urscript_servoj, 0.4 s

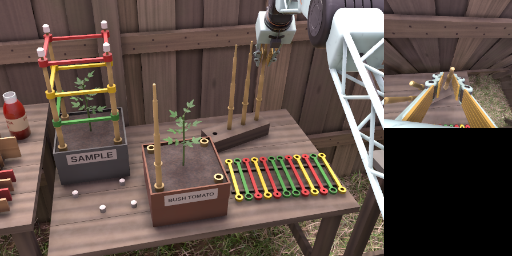R joints 70 70 40 -1 38 1, 467 -1187 341, 18 -50 -84, -94 -34 0, 30. Torso joints 166. Base. Camera 289 210 1000, 26 -77 -58, -95 -33 1
servoj([1.2164, 1.2139, 0.6933, -0.0099, 0.6692, 0.0131])
rq_move(212)
set_torso([0.166])
set_base([0.000, 0.000, 0.0000])

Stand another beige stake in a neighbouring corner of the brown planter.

servoj([1.2167, 1.2222, 0.6953, -0.0098, 0.6592, 0.0127])
set_base([0.000, 0.000, -0.0001])
